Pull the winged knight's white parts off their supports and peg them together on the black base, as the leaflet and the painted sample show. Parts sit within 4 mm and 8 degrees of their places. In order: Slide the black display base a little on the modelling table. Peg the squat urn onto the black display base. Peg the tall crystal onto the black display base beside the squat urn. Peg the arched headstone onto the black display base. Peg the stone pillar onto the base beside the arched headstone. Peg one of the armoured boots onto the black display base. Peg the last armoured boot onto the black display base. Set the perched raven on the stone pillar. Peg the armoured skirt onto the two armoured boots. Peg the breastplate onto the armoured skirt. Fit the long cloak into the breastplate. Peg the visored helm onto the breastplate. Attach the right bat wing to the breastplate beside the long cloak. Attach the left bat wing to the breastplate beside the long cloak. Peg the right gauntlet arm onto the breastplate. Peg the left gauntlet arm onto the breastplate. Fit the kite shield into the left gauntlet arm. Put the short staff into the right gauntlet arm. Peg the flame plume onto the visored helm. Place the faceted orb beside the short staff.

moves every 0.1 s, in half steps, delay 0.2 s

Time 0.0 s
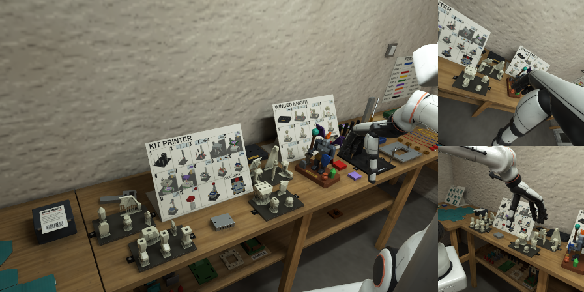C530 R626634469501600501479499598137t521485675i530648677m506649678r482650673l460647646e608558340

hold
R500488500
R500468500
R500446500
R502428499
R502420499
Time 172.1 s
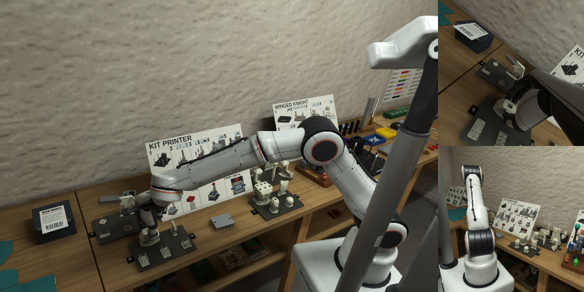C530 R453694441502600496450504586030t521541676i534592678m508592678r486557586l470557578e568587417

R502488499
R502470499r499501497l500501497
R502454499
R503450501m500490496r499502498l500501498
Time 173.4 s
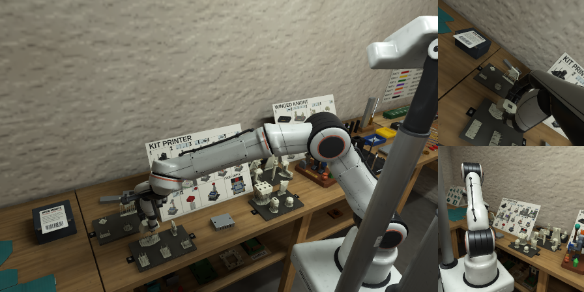C530 R456683442502600496450504586030t521541676i533592678m509592678r486561579l469559572e575581418

R604484526
R606486527499498498500
R608486531
R605486536
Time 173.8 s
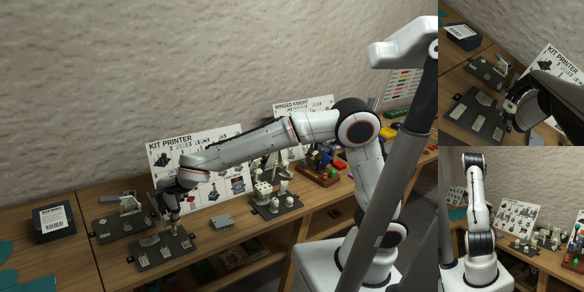C530 R479679448501600496448504585030t521541676i533592678m509592678r486561579l469559572e594571419

R601486542499498498500
R597484549
R592482560501498496500
R586480566
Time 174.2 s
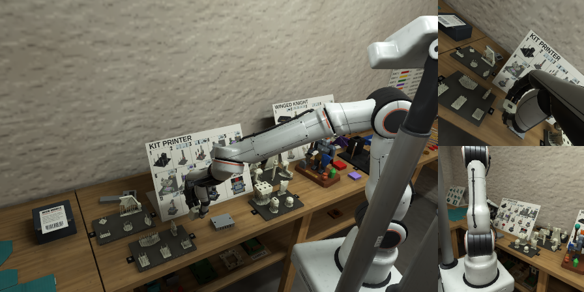C530 R501676457501600495447504585030t521541676i533592678m509592678r486561579l469559572e614565419

R580478574501498497500
R576478580501498497500
R569478584501498497500
R564476588
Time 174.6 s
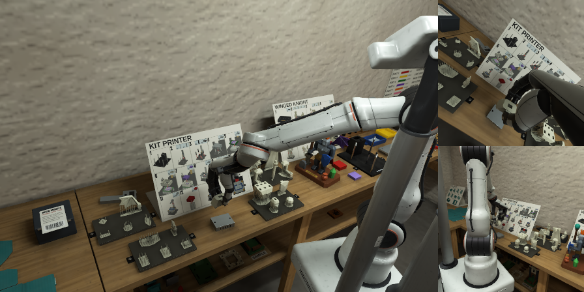C530 R518672472502600496446505584030t521541676i533592678m509592678r486561579l469559572e627564417

R561476591501498497500
R558476590
R561476591
R561476591504498499500
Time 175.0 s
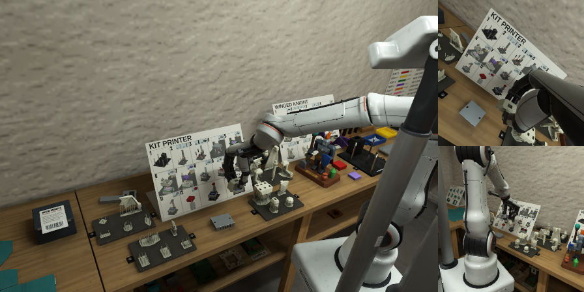C530 R531668492503600495444506583030t521541676i533592678m509592678r486561579l469559572e631564415

R557476593
R553476594501498497500
R546478598501498497500
R541480602
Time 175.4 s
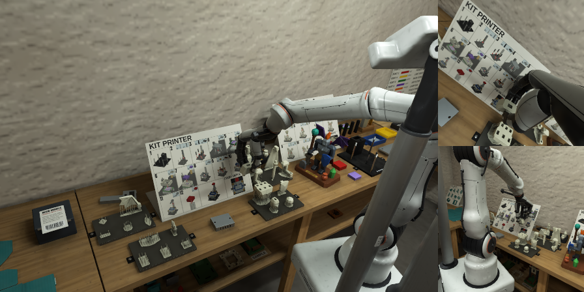C530 R542663510504600496443505582030t521541676i533592678m509592678r486561579l469559572e628564416

R534482605504498499500
R527484605
R519486606502498499500
R513486607502498499500
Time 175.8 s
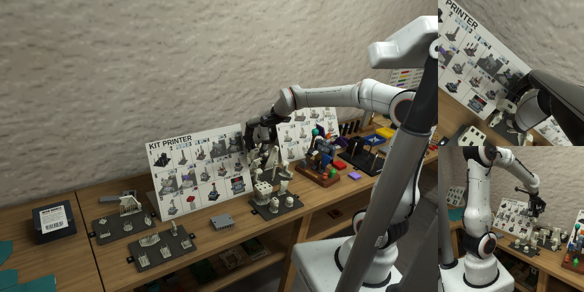C530 R551659535505600496442506581030t521541676i533592678m509592678r486561579l469559572e621565427

R506488610504498499500
R501490608504498499500
R500498606
R500510606
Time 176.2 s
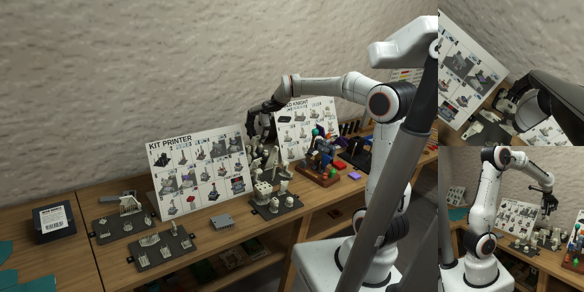C530 R553657556506600496441507580030t521541676i533592678m509592678r486561579l469559572e615569445

R499534596503498501500
R500554580
R499564553
R500562530
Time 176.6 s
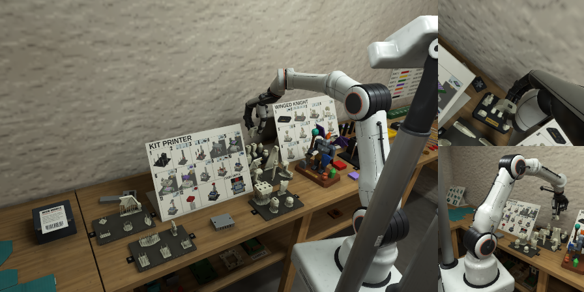C530 R553664580507600496439507579030t521541676i533592678m509592678r486561579l469559572e609579464

R499548511504500501500
R500532500
R499514496
hold
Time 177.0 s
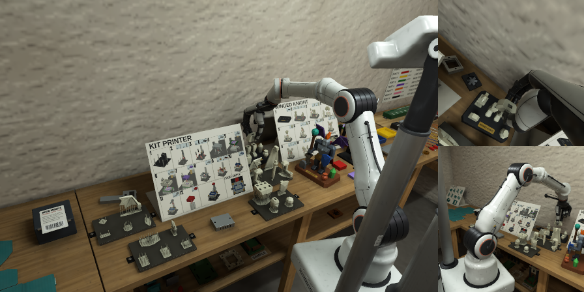C530 R553674584506600497439506579030t521541676i533592678m509592678r486561579l469559572e608583469

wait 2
R502498499
hold
R501500497
R501502497499500503500
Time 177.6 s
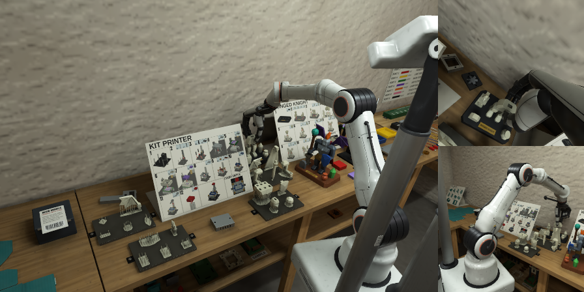C530 R553676584506600498439506579030t521541676i533592678m509592678r486561579l469559572e608583469

R501504497
R502504499
R501502497
R501500497
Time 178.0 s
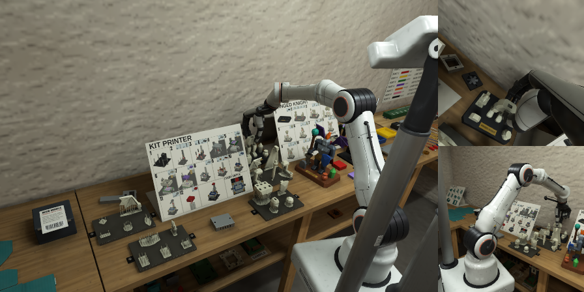C530 R553677584505600497439506579030t521541676i533592678m509592678r486561579l469559572e608583469

hold
R502500499
hold
hold
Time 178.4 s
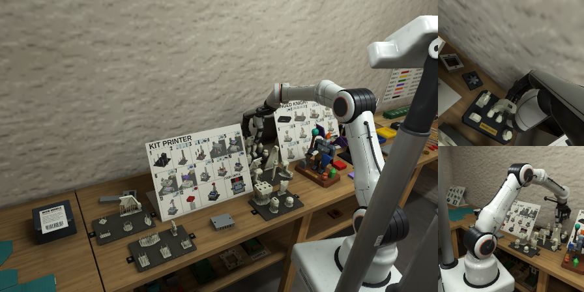C530 R552677584505600497439506579030t521541676i533592678m509592678r486561579l469559572e608583469

R501498497
R501500497
R502502499
R502502499
hold
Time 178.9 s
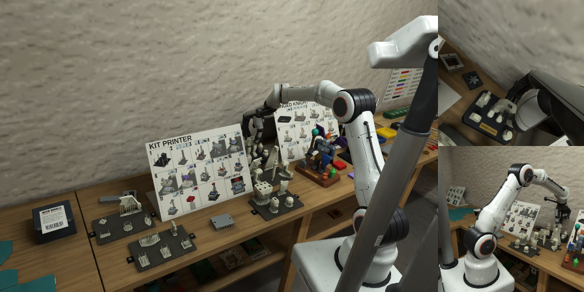C530 R552678584505600497439506579030t521541676i533592678m509592677r486561579l469559572e608584469

R503498497
hold
hold
hold
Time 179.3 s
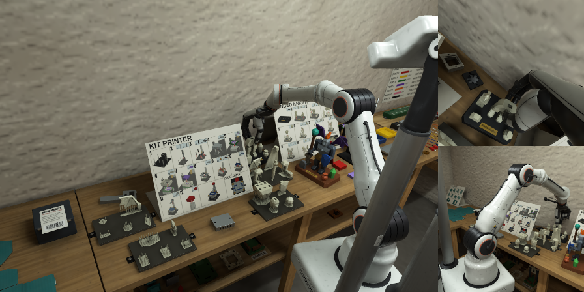C530 R553678584505600497439506579030t521541676i533592678m509592677r486561579l469559572e608584469

hold
hold
R501498497
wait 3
R501502497
R501508497
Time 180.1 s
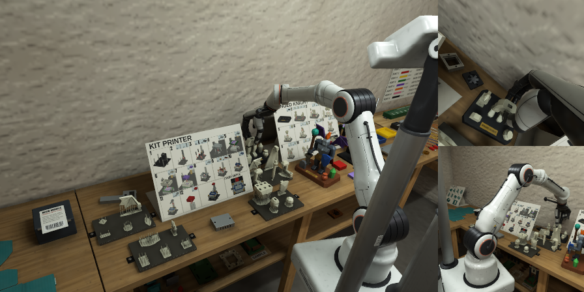C530 R552678584505600497439506579030t521541676i533592678m509592677r486561579l469559572e608583469

R502510499
R502508499
R502508499
R501508497
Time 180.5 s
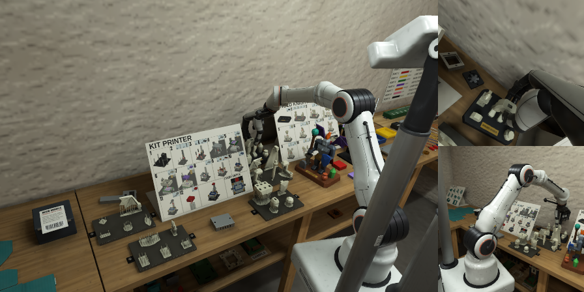C530 R552681584505600497439506579030t521541676i533592678m509592677r486561579l469559572e608584470

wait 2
R501500497t501510498i499495499m500495498
R501498497t500499500i500499500m500499500
Ri500501500m500501500
Rt500499500i500502500m500502500
Rt500499500i500503500m500502500
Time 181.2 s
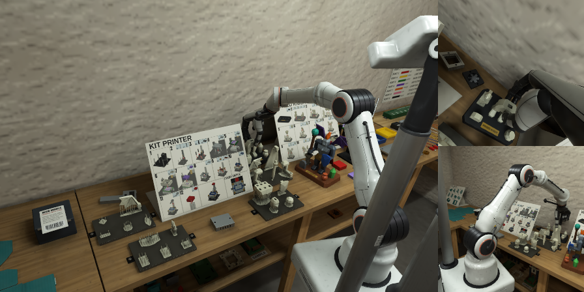C530 R552681584505600497439505579033t521539676i533593678m509593678r486561579l469559572e608584470

Rt500498500i500503500m500503500
Rt500492500i500507500m500507500r500498505l500499502
Rt500493500m500507500l501497508
Rr500496506l500499506
Ri500502500r500498507l500499503
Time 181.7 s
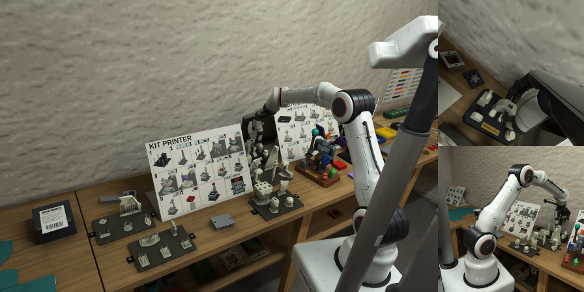C530 R552681584505600497439506579047t521532676i533600678m509600678r486559583l469557576e607584470

R502494499r500499506l500500502
R502476499r500501505l501500502
R503454497500498500500t500497500i500503500m500503500r500500503l501500502
R506438485502492499500t500491500i500508500m500509500r500500503l500500502
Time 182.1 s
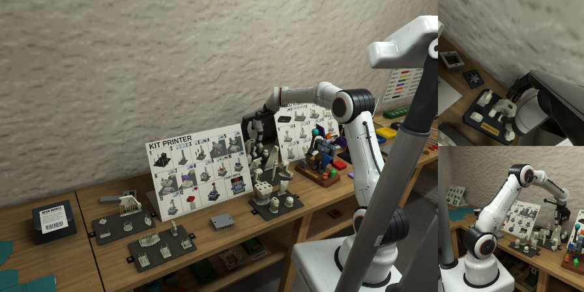C530 R552680584505600497439506579050t521531676i533602678m509602678r486557591l469557580e608584470

R510436467504484501500t500486500i500513500m500513500l500500502
R516456442506476500500l500500502
R522480421508468499500
R523496414508464499500l501499501
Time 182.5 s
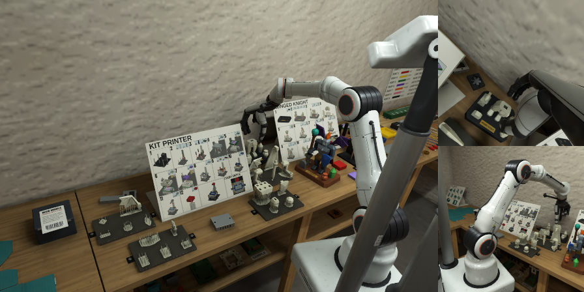C530 R555668575506600502429503570077t521518676i533615678m509615678r486557594l469557583e611578462

R523500418506462500500l501499501
R520506423506462500500
R519508426506464500500
R517508427506464500500
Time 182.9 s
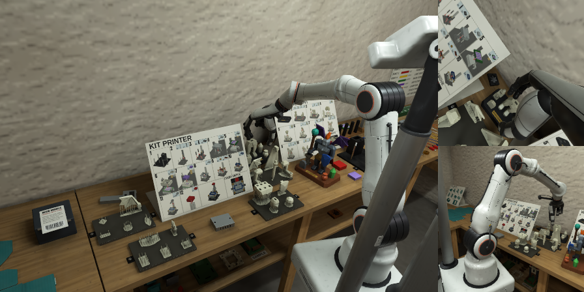C530 R559668559505599512412499548078t521516676i533616678m509616678r486557594l470556584e617570449

R514506430506464500500
R514508430506464500500
R515508432506464500500
R512508430506462500500
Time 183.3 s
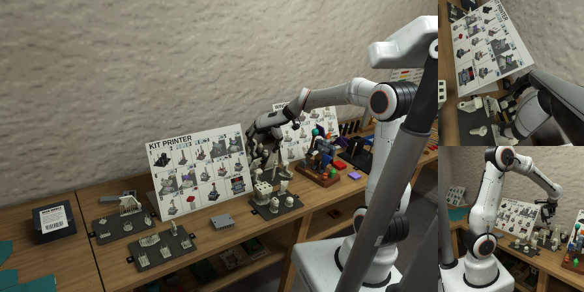C530 R562670544501598520403497523078t521516676i533616678m509616678r486557594l470556584e621567439

R512508430506462500500
R512510430506462498500
R512512430506464498500
R512512428506464500500
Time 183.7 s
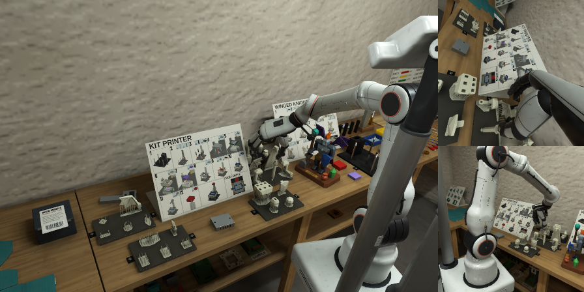C530 R563671532496597525400497498078t521516676i533616678m509616678r486557594l470556584e623565431

R510512425506464500500
R506512420506464498500
R502514419506464498500
R488518428504466499500
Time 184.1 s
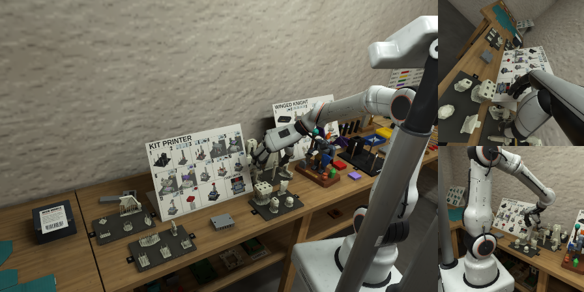C530 R565674516489595530404498471078t521516676i533616678m509616678r486557594l470556584e626564422

R476520441504470499500
R471522463502480499500
R478522484500490500500
R488514496498496501500
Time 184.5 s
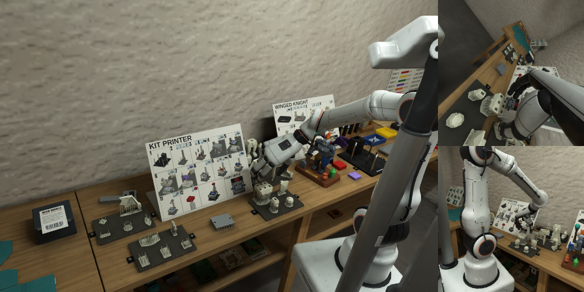C530 R559678503484593532413501451078t521516676i533616678m509616678r486557594l470556584e627564419

hold
hold
hold
hold
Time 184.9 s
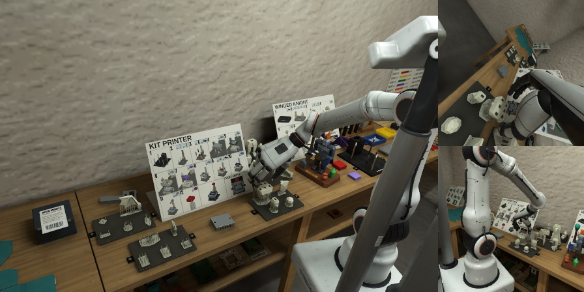C530 R558680503483594531413501450078t521516676i533616678m509616678r486557594l470556584e626564421

hold
R501500502
hold
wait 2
R501520497
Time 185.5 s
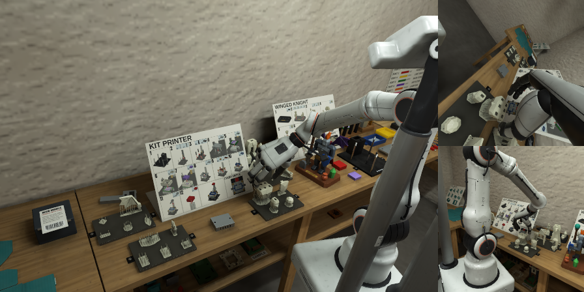C530 R558680503483594531413501450078t521516676i533616678m509616678r486557594l470556584e626564422

R501538497
R502546499
R502538499
R501524497
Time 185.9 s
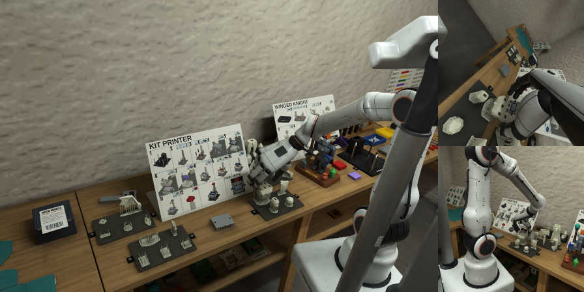C530 R558685503483594531413501450078t521516676i533616678m509616678r486557594l470556584e624564425

hold
R502498499
Rt501504500i500497500m500497500
Rt501506500i500495500m500495500
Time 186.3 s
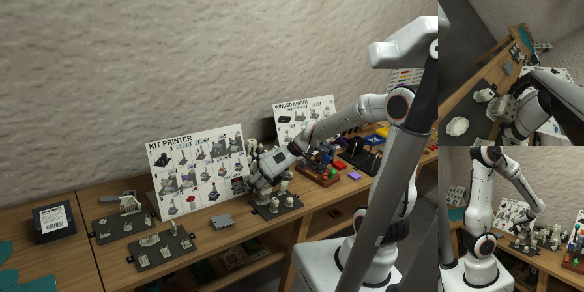C530 R558690503483594531413501450078t521516676i533616678m509616678r486557594l470556584e623565427

Ri500495500m500495500
Rt500504500i500495500m500495500
Rt500504500i500495500m500495500
Ri500495500m500495500
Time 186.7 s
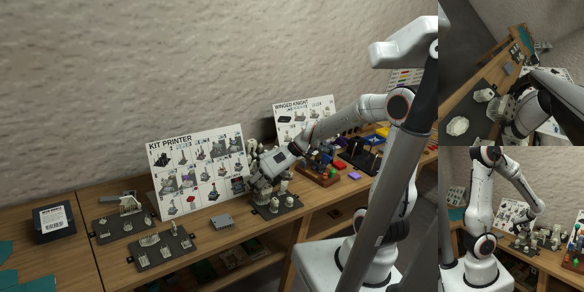C530 R558690503483594531413501450065t522523676i533609678m509609678r486557594l470556584e624565427

Rt500503500i500501500m500495500
Rt500504500m500500499
Rt500506500i500496500m500497499r500500499l500500499
Rt501514498i499491499m500492498r500500496l500500496
Rt501521496i499487498m500488497l501501496
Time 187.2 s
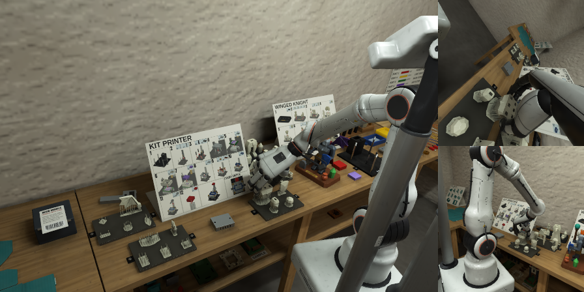C530 R558690503483594531413501450061t522526676i533609678m509607678r486557594l470556584e624565427

Rr500500496l501501496
Rt501522496i499487498m499487497r500500496l501501497
Rr500500496l501501497
Rr500501496l500501497
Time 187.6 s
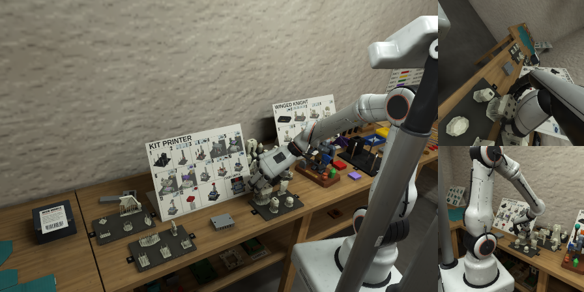C530 R558690503483594531413501450058t522527676i534607678m509606678r486557588l470557579e623565427

R502496499m500488497r500501496l500501497
R502482499
R502466499r499501496l500501497
R502450499
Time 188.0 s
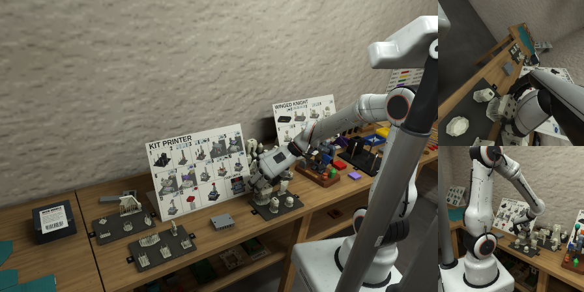C530 R558689503483594531413501450058t522527676i533607678m509605678r486558584l470558575e624565427

R502444499
R502446499i499488498r500502498
R500456500
R500474500
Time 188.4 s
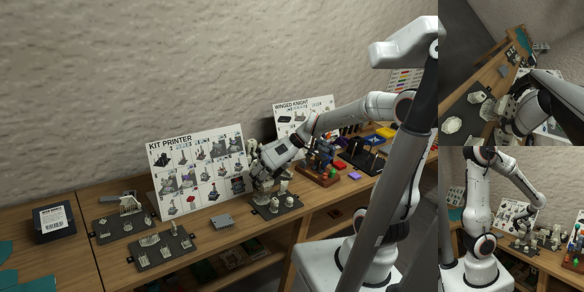C530 R558676503483593531413501450058t522527676i534607678m509605678r486559580l469559573e626564420

Rr499502499
hold
hold
R506488517500498500500
R509478539
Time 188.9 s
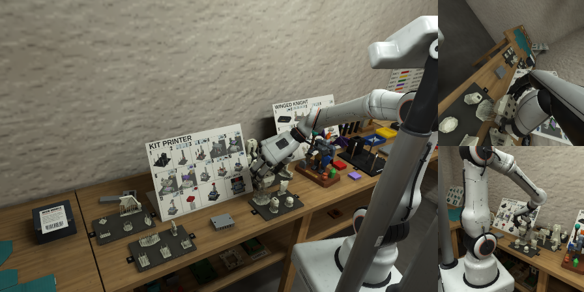C530 R558674503483594531413501450058t522527676i534607678m509605678r485561579l469559573e627564419

R514474565500498500500
R516474585500498500500
R512476597500496500500
R506480604500496500500
